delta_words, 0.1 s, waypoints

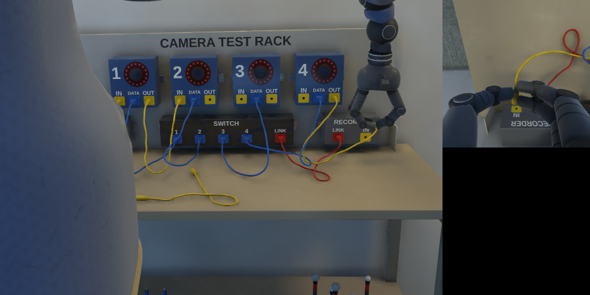R 407 381 1360, 2 99 12, -99 1 13, 3, tips 0 -15 160, 15 9 161, -15 12 162. Camera 1294, -1 30 95, 100 3 0

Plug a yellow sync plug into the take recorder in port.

R down 36 away 7 ccw 4 close 3t500520486i500484490m500481489
